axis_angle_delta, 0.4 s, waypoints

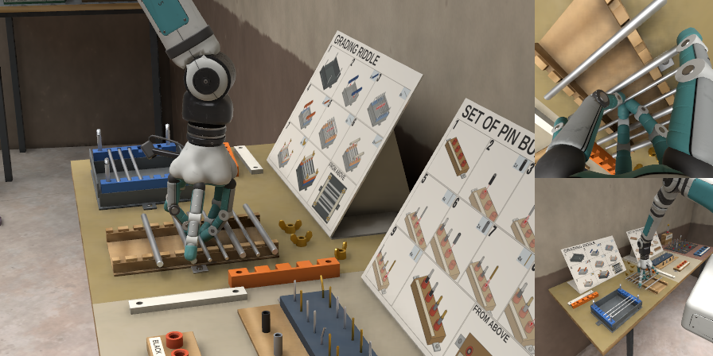R 522 -288 30, -10 1 -99, 99 -12 -10, 4, tips 0 -10 146, 101 -33 138, 6 8 147, -6 8 146, -102 -33 138. Base. Camera 145 -1547 578, 34 88 -33, 93 -37 -1

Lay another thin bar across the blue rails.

position: 0.0 0.1 0.3; gripper: 0.0; thumb: 0.0 0.7 -0.3; index: -0.8 0.2 0.5; middle: -0.4 -0.4 -0.3; ring: 0.4 -0.4 -0.3; little: 0.9 0.3 0.5
base: 0.0 0.0 0.0
